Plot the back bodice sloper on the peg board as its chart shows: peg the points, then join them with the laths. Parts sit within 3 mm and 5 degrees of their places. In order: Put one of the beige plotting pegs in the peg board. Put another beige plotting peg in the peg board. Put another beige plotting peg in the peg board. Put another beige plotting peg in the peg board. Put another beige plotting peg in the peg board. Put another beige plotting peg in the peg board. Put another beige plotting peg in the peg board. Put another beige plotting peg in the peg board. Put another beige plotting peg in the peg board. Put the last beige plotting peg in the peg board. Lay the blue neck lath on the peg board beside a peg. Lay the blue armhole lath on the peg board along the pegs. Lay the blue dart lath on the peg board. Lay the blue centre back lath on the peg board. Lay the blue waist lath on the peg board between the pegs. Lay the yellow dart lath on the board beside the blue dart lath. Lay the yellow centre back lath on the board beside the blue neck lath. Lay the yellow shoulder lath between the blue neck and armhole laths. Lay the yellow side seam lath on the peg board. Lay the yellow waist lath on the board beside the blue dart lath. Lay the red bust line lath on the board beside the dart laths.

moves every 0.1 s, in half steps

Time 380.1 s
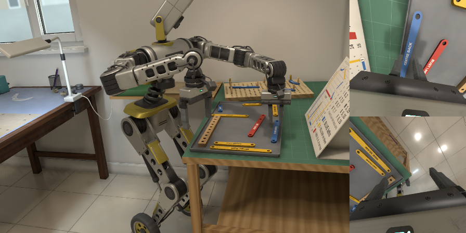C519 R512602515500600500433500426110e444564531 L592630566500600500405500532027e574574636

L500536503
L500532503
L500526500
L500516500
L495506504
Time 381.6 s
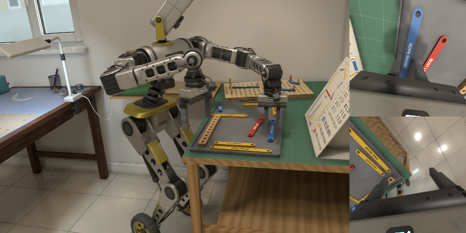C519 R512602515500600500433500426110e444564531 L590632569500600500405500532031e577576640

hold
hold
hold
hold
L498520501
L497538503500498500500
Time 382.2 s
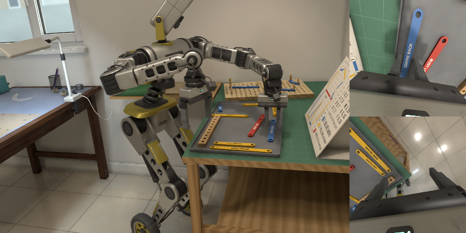C519 R512602515500600500433500426110e444564531 L590634569500600500405500532031e577576640

L497538503
L500528500
L500516500
hold
hold
L500498500500498500469
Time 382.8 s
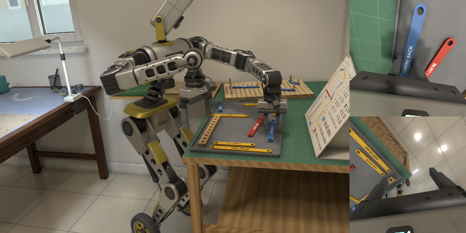C519 R512602515500600500433500426110e444564531 L589639569500600500405500532031e576579640

hold
L500500500
hold
hold
hold
L500476500
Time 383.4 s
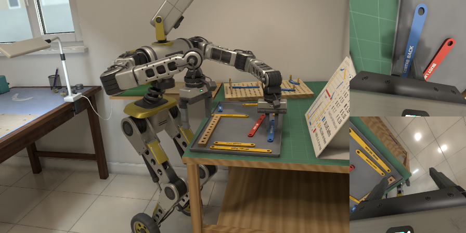C519 R512602515500600500433500426110e444564531 L589638569500600500405500531020e576579640

L501448502
L502424512500498500500
L502418530500492500500
L503438560500482500500
L505466590500472500500
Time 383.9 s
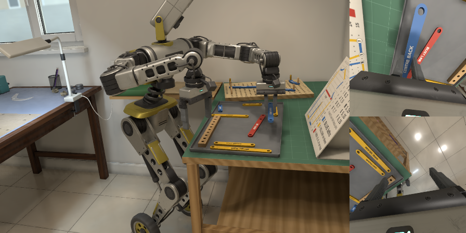C519 R512602515500600500433500426110e444564531 L590620578501600499402501521020e584572648

L507488604501468502500
L506498607501468502500
L506502610501468502500
L506502610501468502500
L505502608501468502500
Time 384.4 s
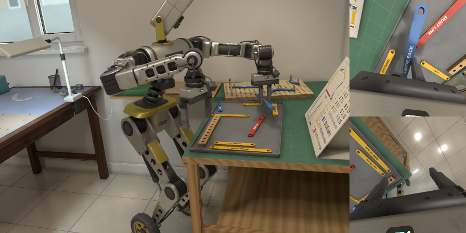C519 R512602515500600500433500426110e444564531 L591619608501600499400501491020e594574677

L506502607501468502500
L508502609501468502500
L508502609501468502500
L505502608501468502500
L505502608501468502500
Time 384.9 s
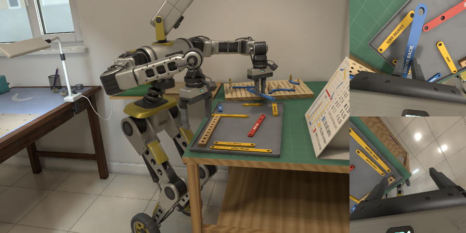C519 R512602515500600500433500426110e444564531 L593619638501600499407500462020e592573707

L508500609501468502500
L508500609501468502500
L506500607501468502500
L506500607500468500500
L506502607500468500500
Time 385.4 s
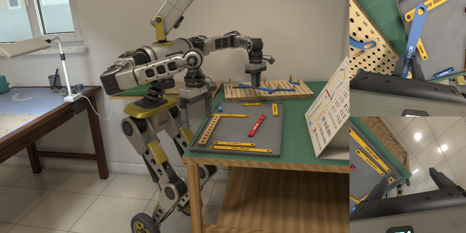C519 R512602515500600500433500426110e444564531 L594619667500600499423500436020e578567735

L506500607500468500500
L506500607501468502500
L506500607501468502500
L506500607500468500500e416472547
L506500607502470499500e417478541
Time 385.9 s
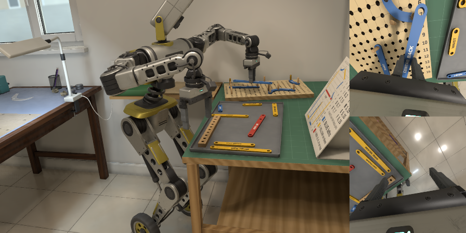C519 R512602515500600500433500426110e444564531 L596620697500600499446500416020e555556753

L506500607502470499500e422480532
L506500607501468502500
L508500606501468502500
L505500603500470500500
L506498594502472499500
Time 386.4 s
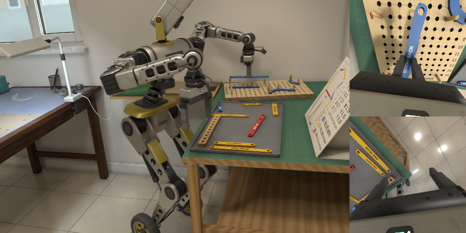C519 R512602515500600500433500426110e444564531 L597620726500600499473499404020e536551759

L505498584502476499500e465496506
L504500570500480500500e477502504
L502502556500484500500e484504503
L502510537502488499500
L502518522
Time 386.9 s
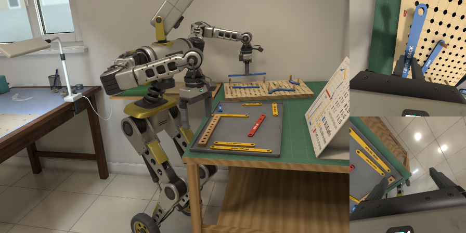C519 R512602515500600500433500426110e444564531 L598621741501600500489500401020e529551760

L501512510501498502500
hold
L500500500
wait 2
L500506500
L502510499499498498500
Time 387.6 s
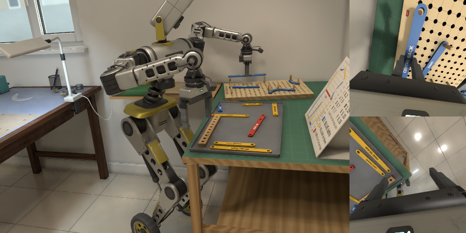C519 R512602515500600500433500426110e444564531 L598623742500600500489500401020e530551760

L502514499
L500520500
L500530500
L500538500
L500538500
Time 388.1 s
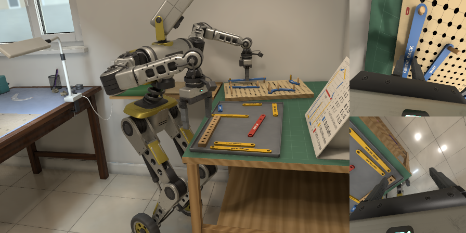C519 R512602515500600500433500426110e444564531 L598630742500600500490500400020e532552760

L500532500
L500518500
hold
hold
L500502500500500500510
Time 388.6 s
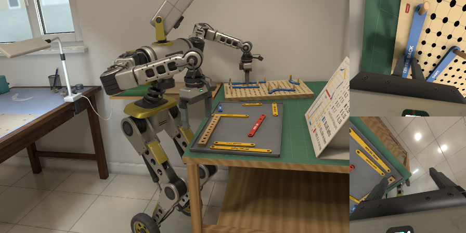C519 R512602515500600500433500426110e444564531 L598634742500600500490500400020e533553760

hold
hold
hold
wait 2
L500476500e491502502
L499452496500502500500e486496502
